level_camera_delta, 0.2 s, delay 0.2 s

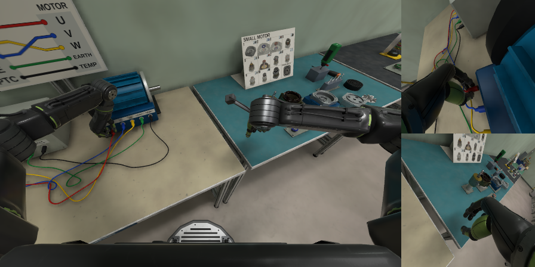R 195 441 357, -6 100 5, 62 0 78, 21, tips 15 28 124, 24 64 125, 6 65 125, -10 40 66, -21 39 60. L -414 526 422, 12 98 13, 78 -18 60, 7, tips 13 -33 124, 25 -53 126, 6 -55 125, -10 -43 56, -22 -42 51. Base. Head 0 52. Camera 583, 0 79 62, 100 0 0

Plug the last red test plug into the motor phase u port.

R500500500t500500500i500500500m500500500r500500500l500501500 L502499498500500500493t504481494i497511496m500510495r500500500l500500500 B500500500
